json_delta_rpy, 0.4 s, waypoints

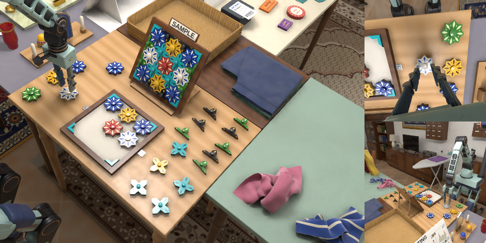R 470 44 64, 0 0 -100, -19 98 0, 36. Base. Camera -37 -828 1142, 50 33 -80, 65 -75 9

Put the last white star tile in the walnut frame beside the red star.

{"arm": {"position": {"x": 0.2, "y": 0.4, "z": -26.8}, "rotation": {"roll": 0.1, "pitch": -0.1, "yaw": 0.1}}, "base": {"forward": -0.2, "left": -0.3, "turn_left": 0.0}}
